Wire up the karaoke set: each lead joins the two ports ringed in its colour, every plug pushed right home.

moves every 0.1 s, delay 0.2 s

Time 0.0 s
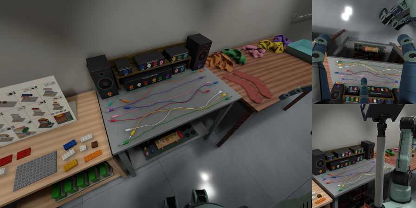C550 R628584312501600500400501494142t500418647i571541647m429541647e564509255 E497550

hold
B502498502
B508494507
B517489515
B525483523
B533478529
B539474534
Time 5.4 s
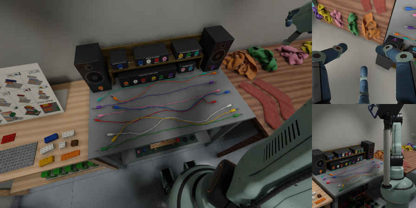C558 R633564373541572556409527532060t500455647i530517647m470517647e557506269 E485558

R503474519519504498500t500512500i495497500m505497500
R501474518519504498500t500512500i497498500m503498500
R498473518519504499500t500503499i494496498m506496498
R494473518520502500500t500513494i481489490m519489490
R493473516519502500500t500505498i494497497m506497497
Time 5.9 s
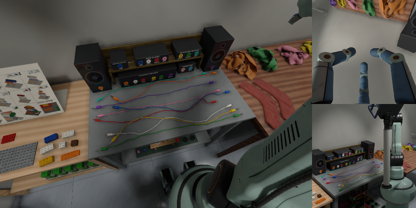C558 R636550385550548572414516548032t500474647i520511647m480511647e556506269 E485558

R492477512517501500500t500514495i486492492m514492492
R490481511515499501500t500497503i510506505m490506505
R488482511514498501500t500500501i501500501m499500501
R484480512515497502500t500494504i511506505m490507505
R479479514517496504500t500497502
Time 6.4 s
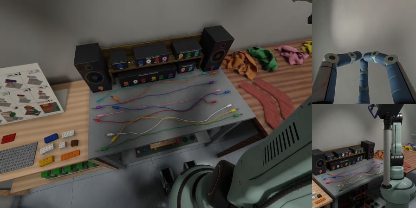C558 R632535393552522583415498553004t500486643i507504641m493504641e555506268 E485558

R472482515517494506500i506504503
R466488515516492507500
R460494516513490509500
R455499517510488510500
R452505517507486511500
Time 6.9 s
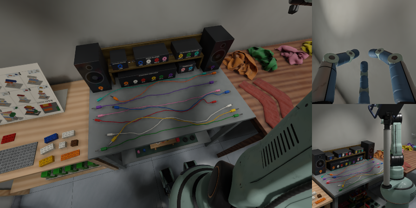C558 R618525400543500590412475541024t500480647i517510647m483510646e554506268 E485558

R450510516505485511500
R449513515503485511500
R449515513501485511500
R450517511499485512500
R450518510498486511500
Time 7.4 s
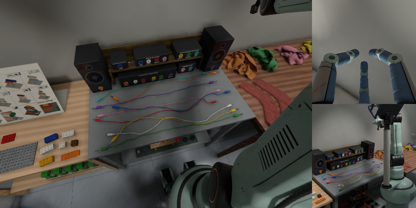C558 R591528409520494598413453515024t500480647i518510647m483510646e553506269 E485558

R450519509497486510500
R450520507496486510500
R451522505496486511500
R450523503495486511500
R450523502494487510500
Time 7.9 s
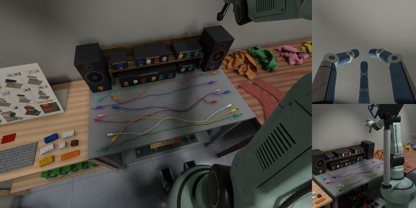C558 R563538415494500600424436495024t500480647i518510647m483510646e552507272 E485558

R451524501494487509500
R452524500493487509500
R452525498492487509500
R453526496492488509500
R454526495492488508500
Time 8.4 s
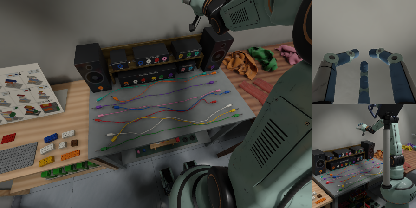C558 R535551415470507595440421487024t500480647i518510647m483510646e550509278 E485558

R453528494491488508500
R454528493490488508500
R455528491490489507500
R455529490489489507500
R456529489489489507500
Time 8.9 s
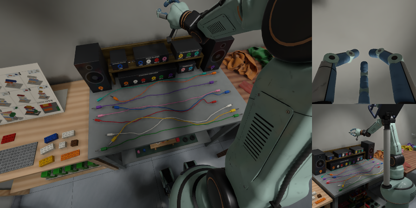C558 R508566412448515584456411489024t500480647i518510647m483510646e547512285 E485558

R457530488489489506500
R458531486488489506500
R459531486487490505500
R460532485487490505500
R461533484487490505500
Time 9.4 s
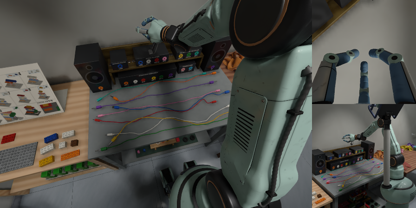C558 R483583405431524568469405502024t500480647i518510647m483510646e541517294 E485558

R461534482487491504500
R462534482487491503500
R464534481486491503500
R464536480485491503500
R466536480485491502500
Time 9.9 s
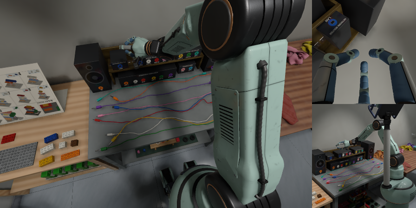C558 R461601395418532548475406521024t500480647i518510647m483510646e534525303 E485558

R467536479485492501500
R468538478484492500500
R470539478484492500500
R472540477484493499500
R474541476483493498500
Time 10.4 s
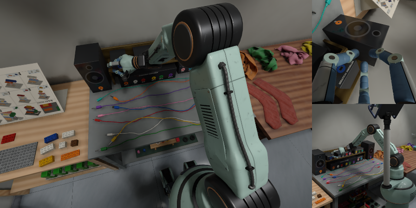C558 R442622383411540523472414544024t500480647i518510647m483510646e524538312 E485558

R477541475483493497500
R480541475483494496500
R483540475482495495500
R488537476483495494500
R493531478485496494500
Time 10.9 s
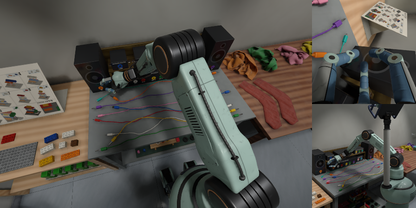C558 R428645369412548498462433564024t500480647i518510647m483510646e514553318 E485558

R498524482488497494500
R500513491493498496500
hold
hold
hold
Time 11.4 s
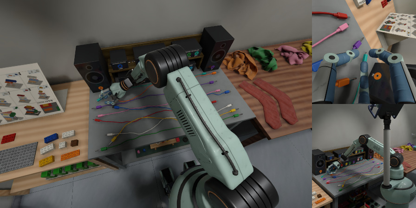C558 R425660359418553479452455575024t500480647i518510647m483510646e509564321 E485558

hold
R501505496498500499500
R501509492495499497500
R501506494496499498500
hold
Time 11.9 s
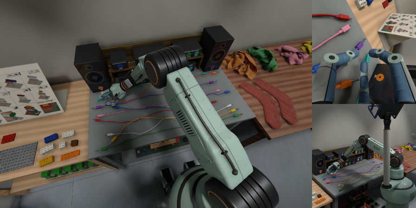C558 R425661357419554478451458576024t500480647i518510647m483510646e508565321 E485558

hold
hold
R493501498
R485501497
R479503496
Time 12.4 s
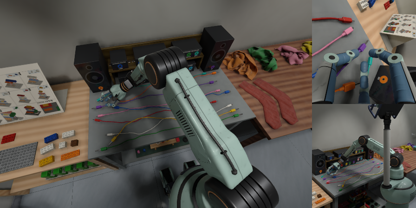C558 R425662356420554476450460577024t500480647i518510647m483510646e508566321 E485558

R477506496
R480511497
R486515498500501500500
R492515499
R497513499
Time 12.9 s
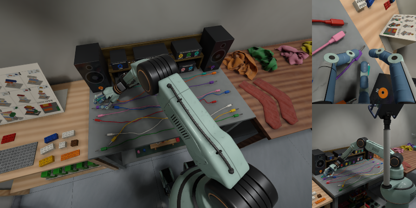C558 R414666354420554476450460577024t500480647i518510647m483510646e503571320 E485558

R500511500
R500507500
R500504500
hold
Rm499499501
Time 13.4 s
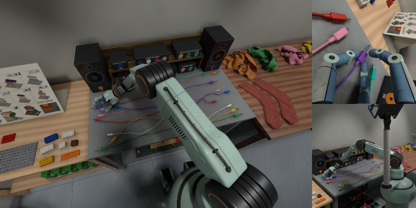C558 R413672354419554476451460577024t500480646i518510647m483511646e501577320 E485558

Rm498499501
Rt500504501i495497500m503497501
R500503500t500504500
R500504500t500505500i495497500m504496500
Rt500505500i495497500m504496500
Rt500499500i495497499m499498499
Rt500499500i495497499m499498499
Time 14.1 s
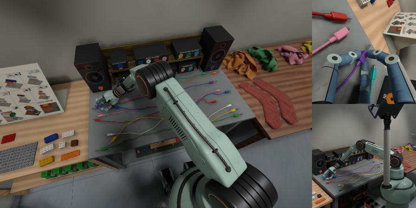C558 R412672354419554476451460577015t500485646i513508647m487510647e500577320 E485558

Ri495497500
hold
hold
Rt500503499i496498497m503495498
Rt500506497i492496494m508493495
R501501500t500508497i491495494m509492495
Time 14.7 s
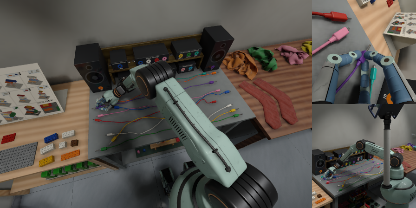C558 R412672354419554476451460577010t500485646i507504647m487510647e500577320 E485558

R505496501t500507497i491495494
R511490502500501500500
R520485503500506500500t500504498i495497497m505495497
R529483504500511500500
R537484504500515501500
R541485505500517501500t500505498i496498498
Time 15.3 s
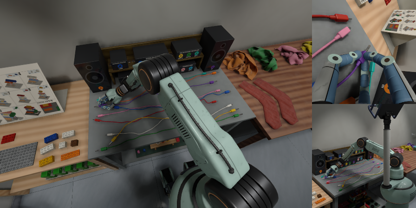C558 R419668355418554482456460580009t500485646i506504646m488509646e504571320 E485558

R544485506500518500500
R543486506500518500500
R543488506501518501500i496497497
R543489507501517501500
R542489507500517500500t500506497i495497497m506494497
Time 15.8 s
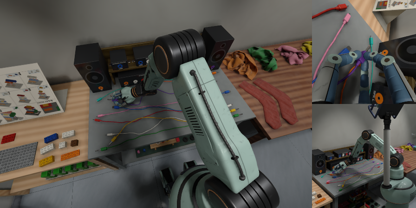C558 R442659359416553510485459590009t500485646i506504646m488509646e515552318 E485558

R542489508500518500500m505495497
R543490509501518500500m506494497
R544491509501518501500t500507497i494496496m508494496
R543492510501518501500i493496496m509493495
R542493511501518500500
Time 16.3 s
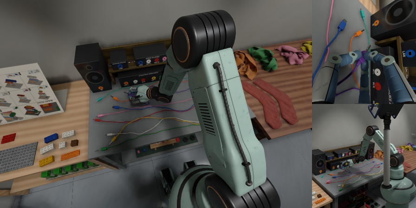C558 R467653364423551538517458589009t500486646i506504646m487509646e525540315 E485558

R542495512501518500500
R541497514501518500500
R541501517501518500500
R541504518501518500500
R540508518501518500500
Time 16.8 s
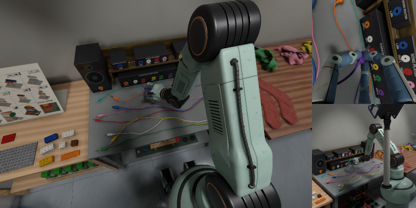C558 R491651372440550563546457578008t500486646i506503646m488509646e533535313 E485558

R538510520501518500500
R536513521501519500500
R537514521501519500500
R536515521501518500500
R533515520501515499500
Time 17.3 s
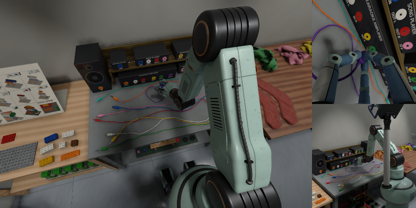C558 R513656383464548580570457557008t500486646i506503646m488509646e537540318 E485558

R529514519501510499500
R524511518
R517508515500501500500i496497497m506494496
R510506512t499505497i497498498m505494497
R504503507
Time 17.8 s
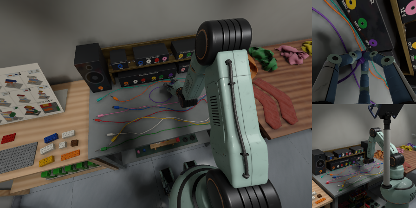C558 R530663394480547586579456543008t500486646i506503646m488509646e541548324 E485558

hold
hold
hold
hold
R500501502
R500502504499501500500
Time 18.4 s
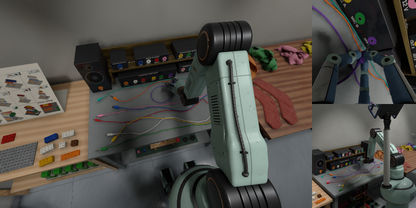C558 R531664397480547586579456543009t500485646i507503646m487509646e543550325 E485558

R500502506498501500500
R499501507498501500500
R499500508498501499500
R499500508498501499500
R498499508498501500500
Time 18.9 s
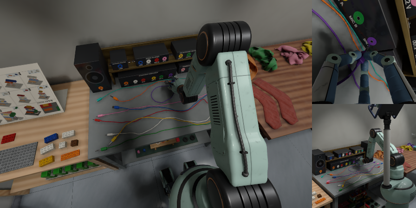C558 R531665400481549585580457543009t500485646i506503646m487509646e543550325 E485558

R498499508
R498500508
R498500507
R499500506
R499500505
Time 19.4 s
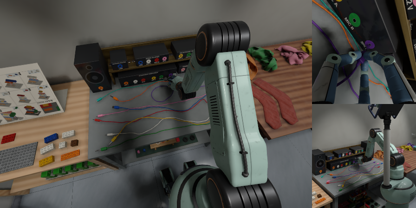C558 R530665404482551584580457543009t500485646i507503646m487509646e542550325 E485558

hold
Rt499506498i498498499m506495497
hold
hold
R500500503t499509496i493495495m509492494
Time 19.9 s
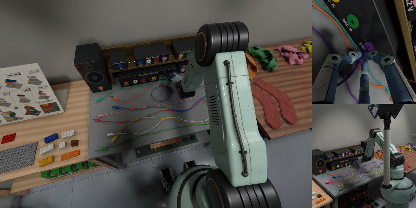C558 R530665406482551584580457543009t500485646i507503646m488509646e542550326 E485558

R499500505t499512494i488493492m513489491
R498500507t499512494m514489491
R498500509t499512494
R498500510t499513493i488492492m516489490
R498501509t499515492i486491490m518488488
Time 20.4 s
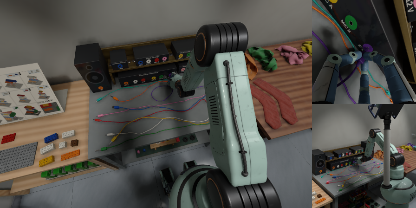C558 R529664408482551584580457543007t500486646i506503645m488509646e542551326 E485558

R498500510t499517491i484490489m520487487
R497500511t499516491
R497501510t499516491
R498501509
R498501509
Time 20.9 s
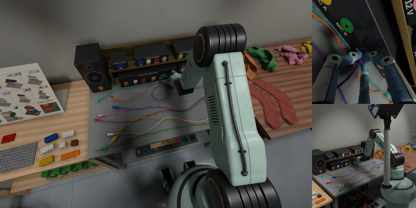C558 R529664411482552584580457543007t500487645i505503645m488509646e541552327 E485558

R498501508
R498501508
hold
hold
hold
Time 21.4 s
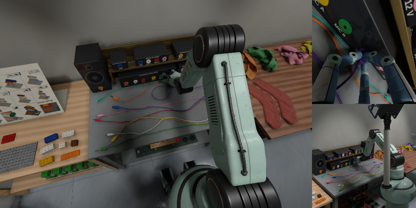C558 R528664413483551584580457543007t500487645i505503645m488509646e541552327 E485558

hold
hold
hold
Rt499515492i485491490m519486487
R500501499t500507497i493496496m509493495
R501500498t500499500i501500500m500500501
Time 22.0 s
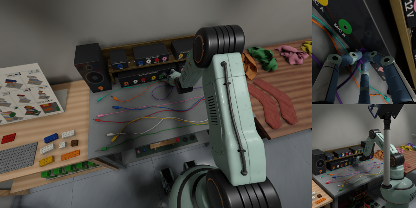C558 R528664413482551584580457543007t500487645i506503645m488509646e541553327 E485558

R501500497t500498500i502501500m498501500
Rt500496500i504502500m496502500
R501500497t500495500i510506500m495501499
R501500497t500494501m494501500
Rt500498501m498499500
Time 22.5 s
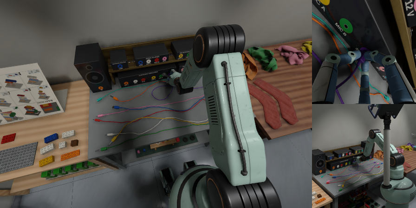C558 R528664412482551584580457543014t500483646i508504646m486511646e541552327 E485558

hold
Ri502501501
hold
R500499499t500499500
R500495494
R499491488
R493487479500498500500
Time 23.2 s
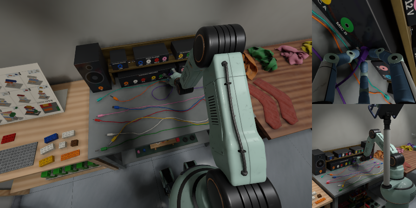C558 R529664412482551584580457543024t500480647i518510647m483510646e542552326 E485558

R485486472500496500500
R476488467499493500500
R469490465499489500500t500501500i498499500
R466492466499488500500i499500500
R463494467499487500500
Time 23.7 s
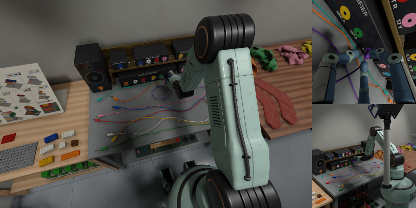C558 R522658399477552582577458548025t500479647i518510647m483510646e539543321 E485558

R461496467499487501500i501501500
R461497468500487501500
R461498468500487500500
R461498470499487500500
R460498470499487500500
